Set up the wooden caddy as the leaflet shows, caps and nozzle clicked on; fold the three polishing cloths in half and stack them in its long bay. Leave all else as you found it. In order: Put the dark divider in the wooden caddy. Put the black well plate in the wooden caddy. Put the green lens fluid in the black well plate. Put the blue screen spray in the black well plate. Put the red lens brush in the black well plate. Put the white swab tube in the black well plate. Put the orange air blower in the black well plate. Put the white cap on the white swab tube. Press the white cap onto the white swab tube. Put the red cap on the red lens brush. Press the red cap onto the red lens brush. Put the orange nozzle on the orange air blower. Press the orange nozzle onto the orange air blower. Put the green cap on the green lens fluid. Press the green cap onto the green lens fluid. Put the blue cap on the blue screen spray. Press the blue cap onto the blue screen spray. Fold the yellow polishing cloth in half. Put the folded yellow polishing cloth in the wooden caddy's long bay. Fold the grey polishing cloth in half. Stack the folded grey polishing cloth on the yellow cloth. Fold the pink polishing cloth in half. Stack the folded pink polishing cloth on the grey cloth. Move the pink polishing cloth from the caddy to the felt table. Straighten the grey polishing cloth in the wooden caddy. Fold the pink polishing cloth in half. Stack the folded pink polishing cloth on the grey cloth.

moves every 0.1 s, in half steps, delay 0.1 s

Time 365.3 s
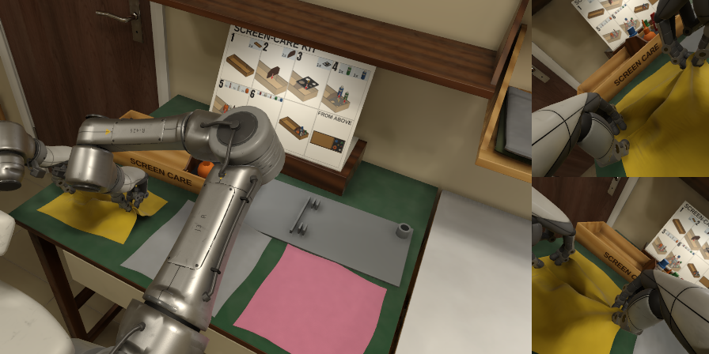C541 R437687434501600502536498593000t518546633i526562635m507562635r489547560e504603388 L396696456502600503443504418018t517463632i525428634m507428634r489456564e312697412

Rt501513495 Lt499505502i501501501r500499499
Rt501513495 Lr500499501
Rt501513495 Lm500500501r500500502
Rt501513495 Lr500500503
Rt501513495 Lt499505501i500499500r500501502
Rt501513495 Lt498509501i500496500m500496500r500501503
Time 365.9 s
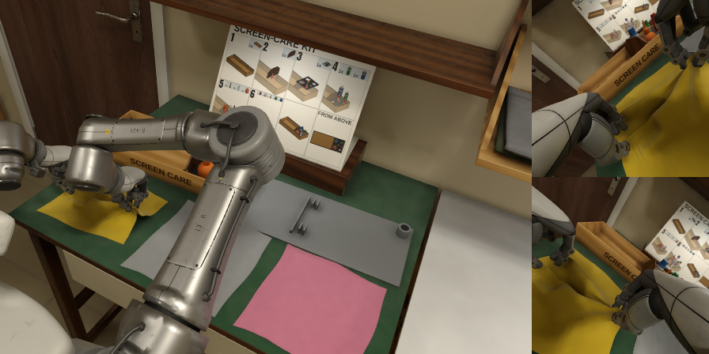C541 R437687434501600502536498593000t518546633i526562635m507562635r489547560e504603388 L396696456502600503443504418019t516464633i526429635m507428635r489455566e312696412

Rt501513495 Lt498513501i500493500m500493500r500501505
Rt501513495 Lt498514501i500492500m500493500
Rt501513495 Lt498514502m500494501
Rt501513495 Lt498513502m500497501
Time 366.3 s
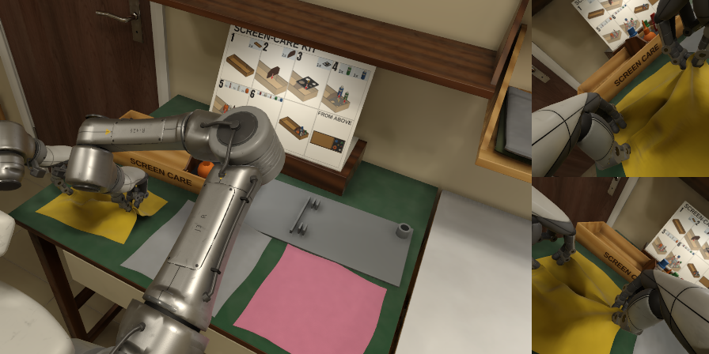C541 R437687434501600502536498593000t518546633i526562635m507562635r489547560e504603388 L396696456502600503443504418032t515470633i526422635m507422635r490457571e312696412

Rt501513495 Lt498513502
Rt501513495 Lt498513501i500501500m500501500
Rt501513495 Lt497516501i500498500m500497500
Rt501513495 Lt497516501
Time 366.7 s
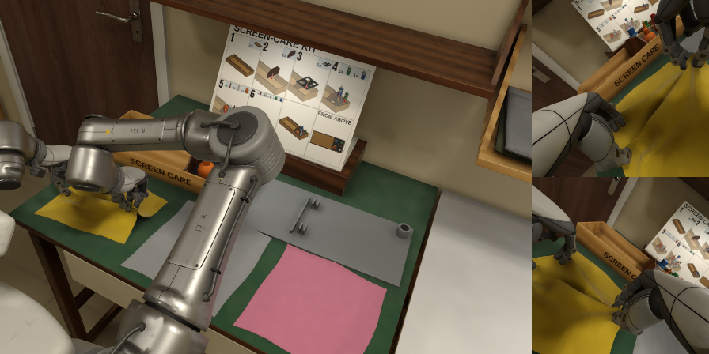C541 R437687434501600502536498593000t518546633i526562635m507562635r489547560e504603388 L396695456502600503443503418038t514475634i526420635m507420636r490456571e312696412

Rt501513495 Lt497515501
Rt501513495 Lm500499500
Rt501513495 Lt498515500i500497501m500497500
Rt501513495 Li500497500
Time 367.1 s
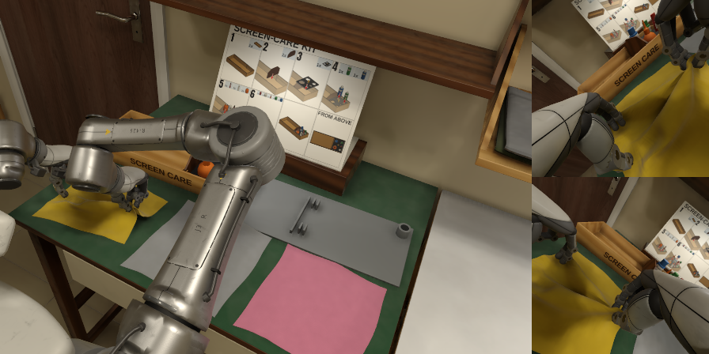C541 R437687434501600502536498593000t518546633i526562635m507562635r489547560e504603388 L396695456502600503443503418048t513482634i526418635m507417636r490456571e312696412

Rt501513495 L499506496t498513499
Rt501513495 Li500498500
Rt501513495 Lt498510499i500496500m500497500
R501498497t501513495
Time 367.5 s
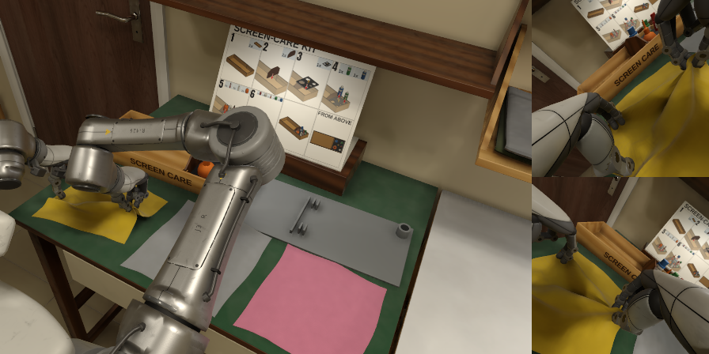C541 R437687434501600502536498593000t518546633i526562635m507562635r489547560e504603388 L396695456502600502443503418058t512489634i526415635m507415636r490456571e312696412

Rt501513495 Lt498511500i500495500m500495500
Rt501513495 Li500497500
Rt501513495 Lt499508500
Rt501513495 Lt499503500i500502500m500502500
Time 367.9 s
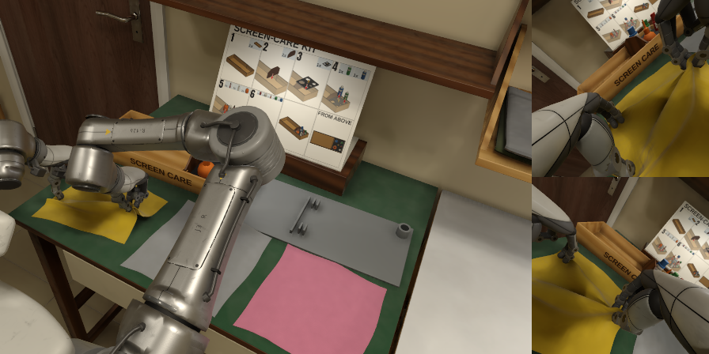C541 R437687434501600502536498593000t518546633i526562635m507562635r489547560e504603388 L396695456501600502443503418066t511493634i526410635m507411635r490456571e312696412

Rt501513495 Lt500492500i500505500m500505499r500500498
Rt501513495 Lt501484499i499508499m500508498r500500497
Rt501513495 Lt501482499i499508500m500507499r500500497
Rt501513495 Lt501486500i500505500r500500497
Rt501513495 Lt500501500i501493500m500492501r500500503
